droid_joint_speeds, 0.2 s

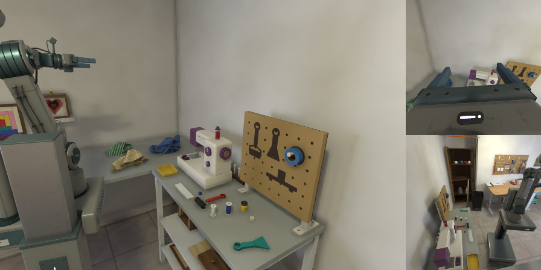R joints 13 -24 25 118 -77 77 -97, 368 -105 701, 35 -93 -7, -91 -36 21, 110. Torso joints 602. Base. Camera -903 -296 722, 91 -28 -31, -29 -96 1

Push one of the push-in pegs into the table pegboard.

[0.00, 0.00, 0.00, 0.00, 0.00, 0.00, 0.00, 0.00, 0.000, 0.093, -0.004, -0.41]
